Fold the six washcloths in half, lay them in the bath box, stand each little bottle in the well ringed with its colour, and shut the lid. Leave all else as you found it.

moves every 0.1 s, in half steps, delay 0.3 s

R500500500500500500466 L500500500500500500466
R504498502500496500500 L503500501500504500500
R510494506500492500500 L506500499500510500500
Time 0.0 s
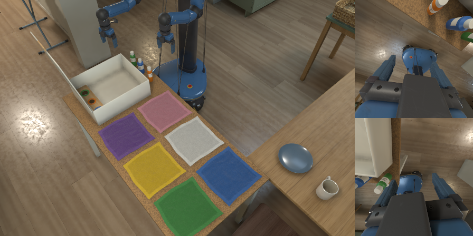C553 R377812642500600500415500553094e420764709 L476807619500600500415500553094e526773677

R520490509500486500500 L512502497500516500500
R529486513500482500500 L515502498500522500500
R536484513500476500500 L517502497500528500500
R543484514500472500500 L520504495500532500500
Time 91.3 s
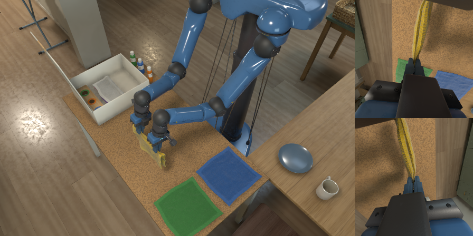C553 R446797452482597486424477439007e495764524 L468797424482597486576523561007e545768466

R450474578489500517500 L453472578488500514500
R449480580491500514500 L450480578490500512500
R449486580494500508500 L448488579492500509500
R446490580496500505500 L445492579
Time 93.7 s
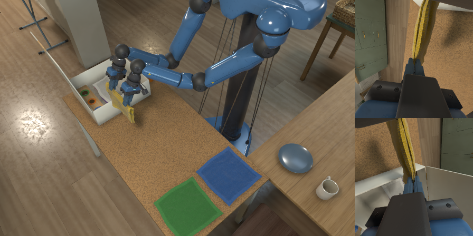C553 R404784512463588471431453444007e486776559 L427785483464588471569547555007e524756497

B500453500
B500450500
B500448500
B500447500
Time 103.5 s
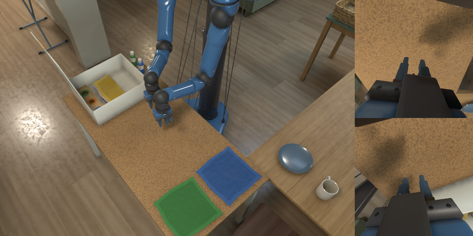C553 R460824511499600500409499459030e475777590 L475824478499600500591501541030e533784531

hold
hold
hold
hold
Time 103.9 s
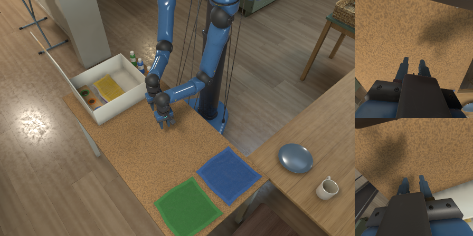C553 R462825510500600500408500460030e475776588 L476825477500600500591500540030e533784531

B500504502
B501512505
B502521509
B502528513
B502536516
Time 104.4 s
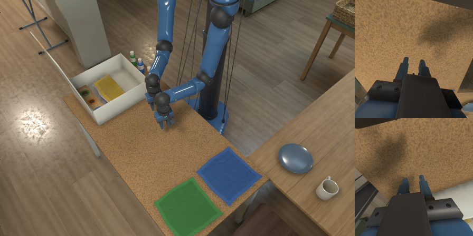C553 R462825510500600500408500460030e476776588 L476825477500600500591500540030e534784530

B503542519
B503548521
B503552523
B503555524
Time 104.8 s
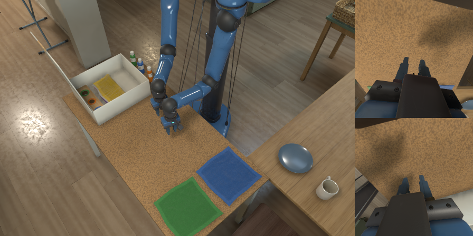C553 R472825497500600500410500456030e483776576 L488825465500600500590500544030e543784521

B503557526
B503558527
B503558527
B503556526
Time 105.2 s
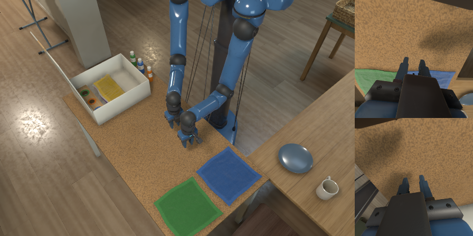C553 R493825475500600500413500450030e498776554 L511825444500600500587500550030e562784503

B503554524
B503551523
B503546521
B503540518
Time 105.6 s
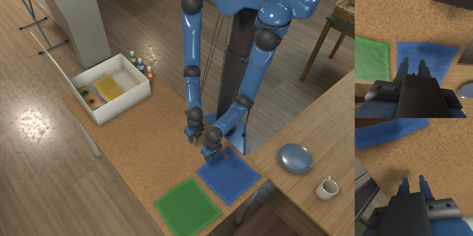C553 R519825451500600500418500443030e518776531 L540826422500600500582500557030e585784485

B502534515
B502526512
B501518509
B501510505
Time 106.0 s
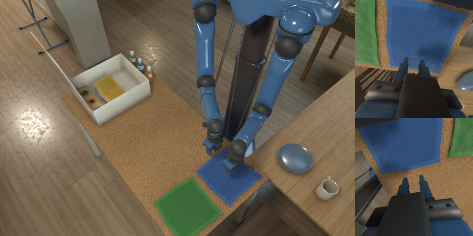C553 R542825434499600500422500438030e535776513 L564826406499600500578500562030e605784472

hold
hold
hold
hold
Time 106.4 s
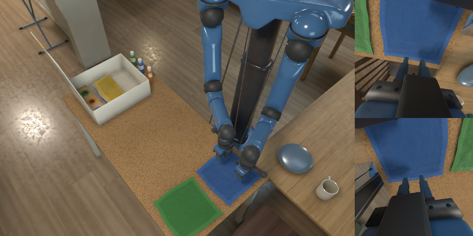C553 R552825427499600500424500436030e542776506 L575826399499600500576500565030e614784467

hold
hold
hold
hold
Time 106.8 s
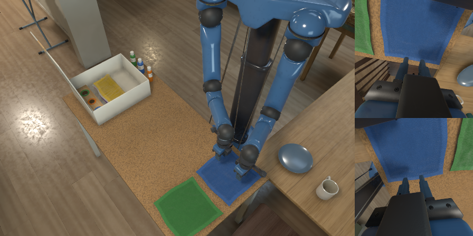C553 R551825427500600500424500436030e542776506 L574825400500600500576500565030e614784467

hold
R498508501500500500530 L499508503500500500530
R501520502 L501518502
R503530501 L503530501
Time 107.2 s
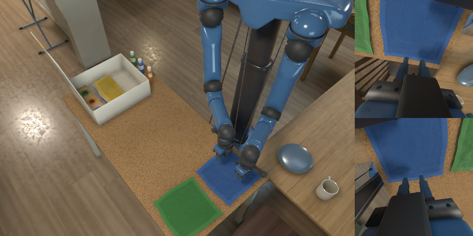C553 R551825427500600500424500436030e542776506 L574825399500600500576500565030e614784467

R503538501 L503536501
R501546502 L503544501
R501552504 L501550502
R499552503 L501552502
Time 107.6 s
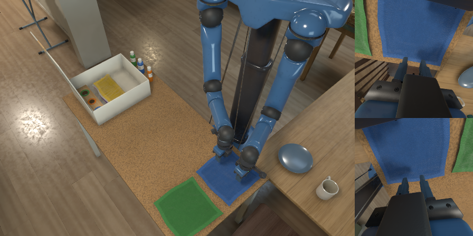C553 R551829427500600500424500436039e542777506 L574829400500600500576500565041e614784468

R501552502 L501552502
R502548499 L501546502
R500540500 L501540502
R500530500 L500532500
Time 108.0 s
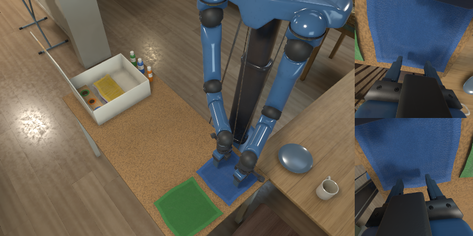C553 R551840428500600500424500436060e542777507 L575840400500600500576500565060e615785469

R500522500 L500522500
R500510500 L500510500
hold
hold
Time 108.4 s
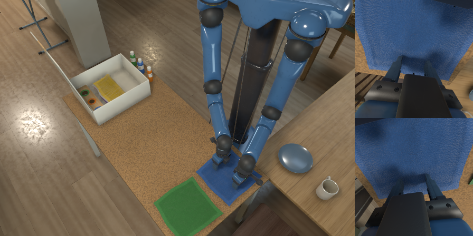C553 R552850428500600500424500436060e542776506 L575850400500600500576500565060e615785469

hold
R500504500500500500497 L500502500500500500497
hold
hold
R500504500500500500497 L500504500500500500497
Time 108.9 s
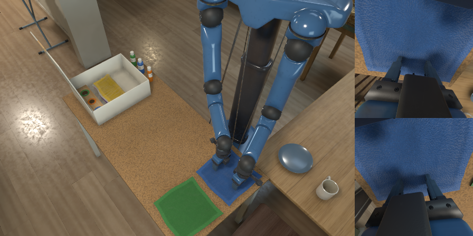C553 R552850427500600500424500436060e542776505 L575850400500600500576500565060e615785469

hold
R500504500500500500497 L500502500502500499497
hold
R498504501502500499497 L500504500500500500497
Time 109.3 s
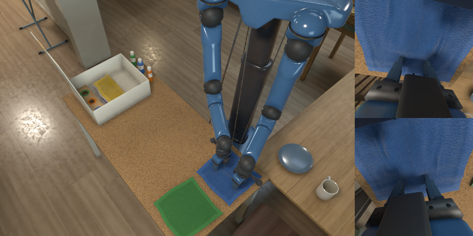C553 R552850427500600500424499436055e542776505 L575851400500600500576500565055e615785469

L500502500
R498504501500500500497 L500502500500500500497
hold
R501504502500500500497 L500502500500500500497
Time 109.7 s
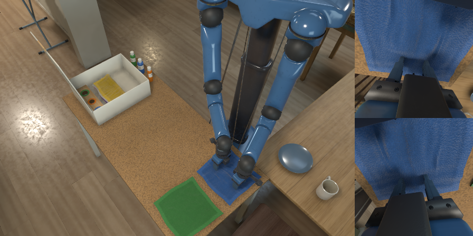C553 R552850427500600500424500435051e542776505 L575851400500600500576500565050e615785469

hold
R499504503500500500497 L500502500500500500497
hold
R498504501503500501497 L500502500500500500497
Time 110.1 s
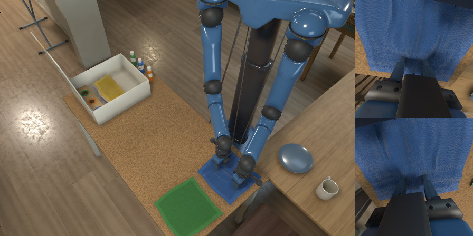C553 R552850427500600499424500436046e542776505 L575850400500600500576500565045e615785469

hold
R500504500500500500497 L500504500500500500497
hold
R499504503500500500497 L500502500502500499497
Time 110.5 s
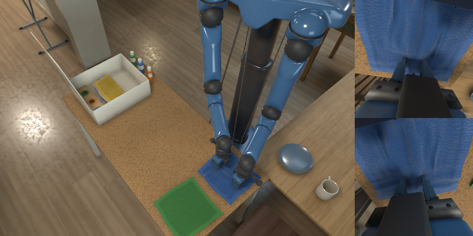C553 R552850427500600500424500436041e542776505 L575850400500600500576500565040e615785469

hold
R501504502500500500497 L500502500500500500497
hold
R498504501502500499497 L501502502500500500497
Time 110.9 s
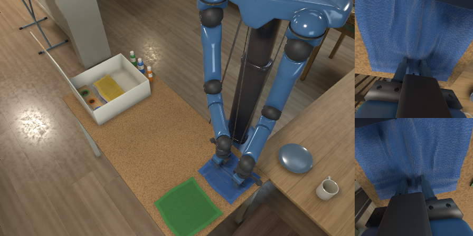C553 R552850427500600499424500436037e542776505 L575850400500600500576500565035e615785469

hold
R498504501501500502497 L500504500500500500497
hold
R501504502500500500497 L500502500500500500497
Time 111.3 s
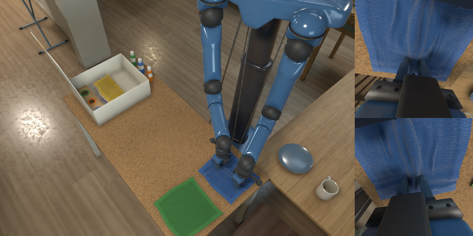C553 R552850427501600500423500436032e542776505 L575850400500600500576500565030e615785469

hold
R499504503502500499497 L500502500500500500497
hold
R498504501500500500497 L500502500502500499497
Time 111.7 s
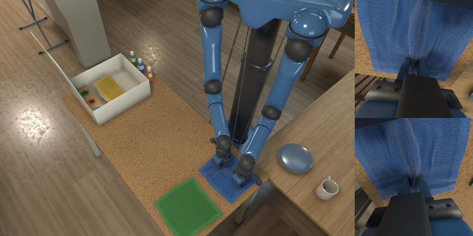C553 R552850427500600499423499436027e542776505 L575850400500600500576500565025e615785469

hold
R499504503501500502497 L500504500500500500497
hold
R501504502502500499497 L501502502500500500497
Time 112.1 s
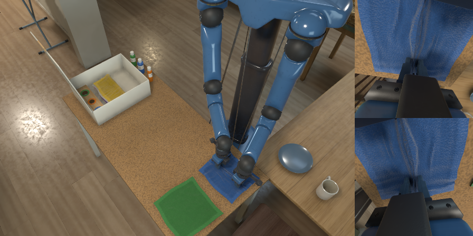C553 R552850427500600499424500436023e542776506 L575850400500600500576500565020e615785469

hold
R498504501500500500497 L500502500500500500497
hold
R499504503500500500497 L500502500500500500497
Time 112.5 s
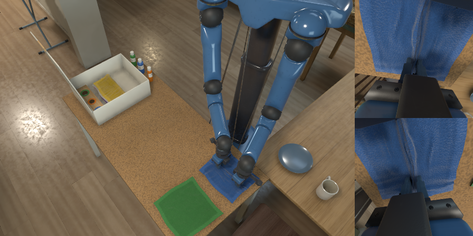C553 R552850427500600500423500436018e542776505 L575850400500600500576500565016e615785469

hold
R501504502503500501497 L501502502502500499497
hold
R499504503500500500497
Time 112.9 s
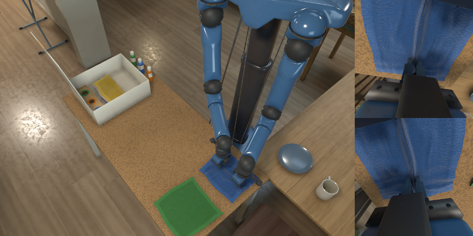C553 R552850427500600499423499436014e542776506 L575850400500600500576500565011e615785469

hold
L500502500
hold
hold
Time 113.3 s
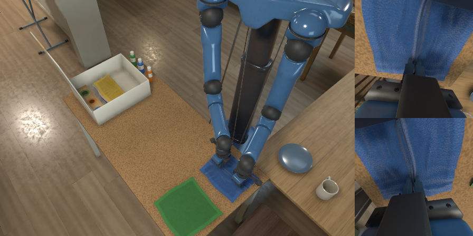C553 R552850427500600499423499436010e542776506 L575850400500600500576500565009e615785469

R500488500503500501497 L500488500498500501497
R498470501501500502500 L500470500
R498450501 L500450500498500501497
R499436503498498501500 L500434500
R498422501498498501497 L498420501499500503500
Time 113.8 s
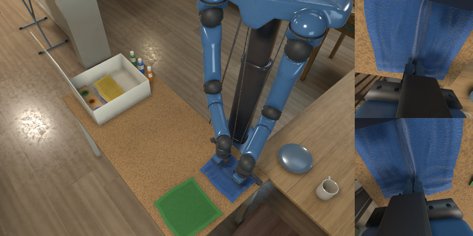C553 R552848427500600500423500436008e542776506 L575849400500600499576501565009e615785469

R496414501498500504500 L494412499498500504497
R486410497494498509500 L488410496493498507500
R476414492492496513500 L478414493491496511500
R458422487488496515500 L460422491487496513500
